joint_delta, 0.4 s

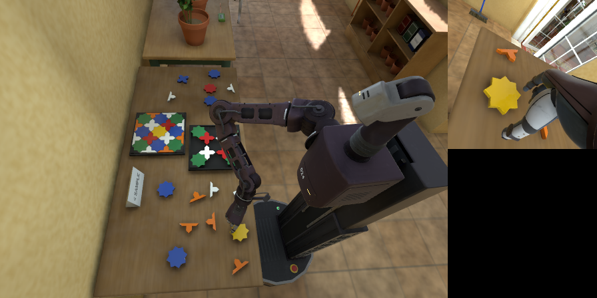R joints 74 29 -125 128 11 -53 75, 313 22 44, 0 -1 -100, 56 83 0, 48, tips 12 -2 105, 12 81 105, 5 36 62, -8 33 56, -18 32 50. Torso joints 738. Base. Camera 455 254 979, -12 -52 -85, -99 14 6

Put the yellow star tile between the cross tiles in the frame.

R504435488449522559459499t500500500i500500501m500501500r500500500l500500500 T501 B500500500
